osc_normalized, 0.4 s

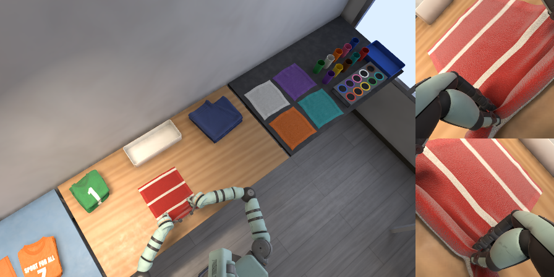R 584 -89 821, -36 9 -93, 93 6 -36, 0, tips 12 28 105, 18 42 105, 3 41 104. L 591 74 824, -36 -6 -93, -93 11 36, 2, tips 13 -28 106, 18 -42 105, 3 -42 106. Base. Camera 329 121 2662, 28 -28 -92, -62 -79 5

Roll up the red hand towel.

[0.057, -0.003, -0.029, -0.011, 0.334, 0.037, 1.00, 0.000, 0.000, 0.000, 0.000, 0.000, 0.000, 0.000, 0.000, 0.000, 0.055, 0.000, -0.027, 0.022, 0.332, -0.024, 1.00, 0.000, 0.000, 0.000, 0.000, 0.000, 0.000, 0.000, 0.000, 0.000, 0.000, 0.000, 0.000]
